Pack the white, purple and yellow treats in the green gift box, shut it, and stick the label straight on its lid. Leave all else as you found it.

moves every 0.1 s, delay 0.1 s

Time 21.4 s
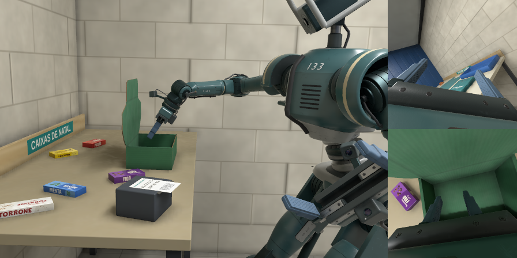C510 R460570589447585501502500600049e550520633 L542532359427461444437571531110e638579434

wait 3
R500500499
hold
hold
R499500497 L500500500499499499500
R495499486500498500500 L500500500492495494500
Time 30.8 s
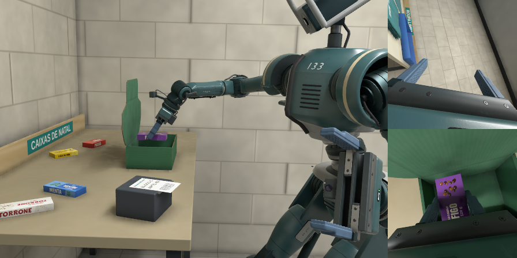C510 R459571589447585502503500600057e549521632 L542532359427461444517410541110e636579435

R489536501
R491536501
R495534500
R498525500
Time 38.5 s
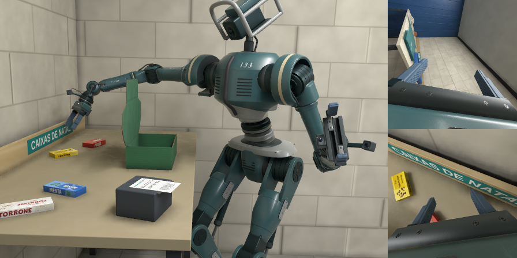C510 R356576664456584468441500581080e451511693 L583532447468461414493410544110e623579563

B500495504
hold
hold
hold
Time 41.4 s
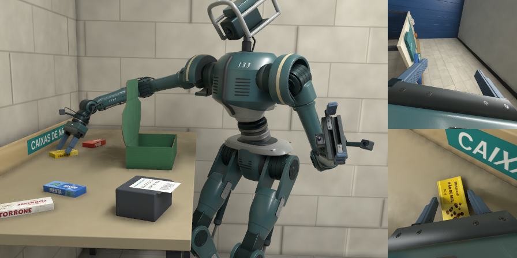C510 R365593610460582460429500571069e441528680 L583532450469461413493410544110e622579565

hold
R500501500500500500497
R500500500
R500500500500500500497
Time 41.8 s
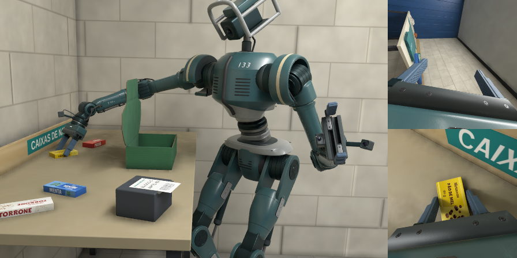C510 R365595610460582460429500571063e441529679 L583532450469461413493410544110e622579565

hold
R500500500500500500497
hold
R500500500500500500497
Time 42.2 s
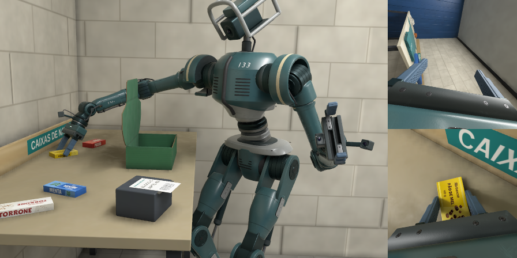C510 R365595610460582460429500571058e441529679 L583532450469461413493410544110e622579565

hold
R500500500500500500497
R500498500500500500497
R500486500500500500497
R500472503500501500497
R502466516500502499497
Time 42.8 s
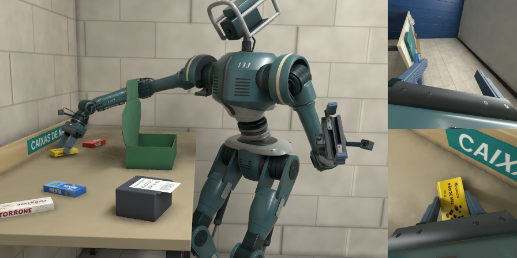C510 R365593610460583460429500571056e441528680 L583532450469461413493410544110e622579565

R505468531501502498497
R506475541501503498500
R506482546500502498497
R507488547499500500500
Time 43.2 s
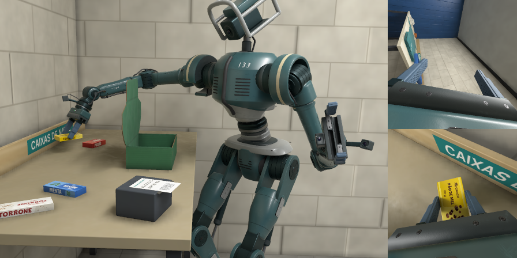C510 R367578624460584462432501574056e445517689 L583532450469461413493410544110e622579565

R507491548499498502500
R506494549500497502500
R506496547500497502500
R505497540
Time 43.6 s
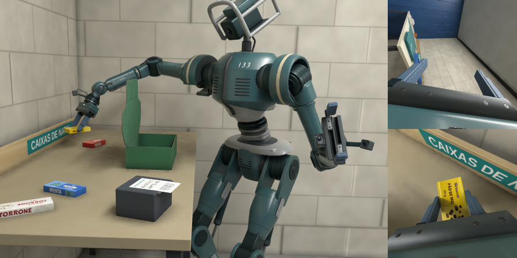C510 R369575643460583461431500572056e452502698 L583532450469461413493410544110e622579565

R504498530
R502500516
R501500505
hold
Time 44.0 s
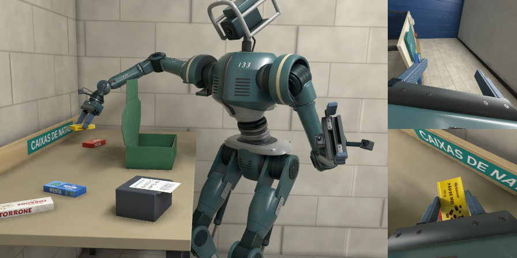C510 R371574656460582460430500571056e457496701 L583532450469461413493410544110e622579565

hold
hold
B499503498
R500500500500500500497 B498507495
B497512492
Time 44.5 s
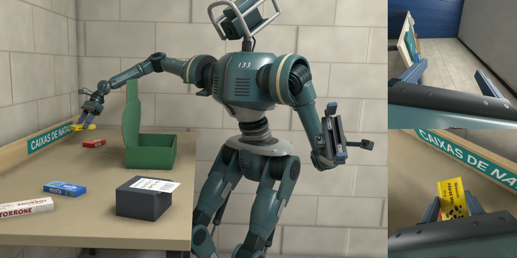C510 R372574657460583460430500571056e457496701 L583532450469461414493410544110e622579565

B496516489
B495520486
B494524483
B493528480
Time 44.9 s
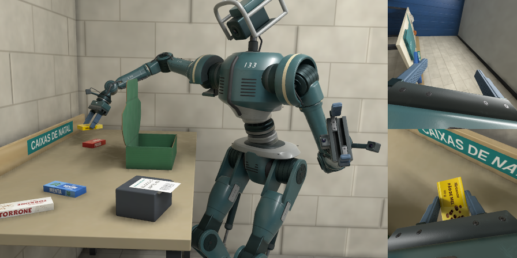C510 R380574659458583462432500574056e466496700 L584532445466461415494410544110e626579559

B493531478
B492533477
B492535476
B491537474
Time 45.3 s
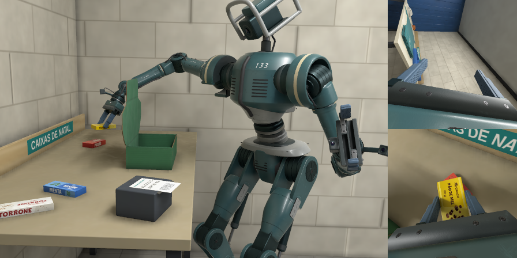C510 R394574663456583465437500578056e484496699 L585532437461461417497410544110e635579548

B491537474
B491537474
B491537474
B492536475
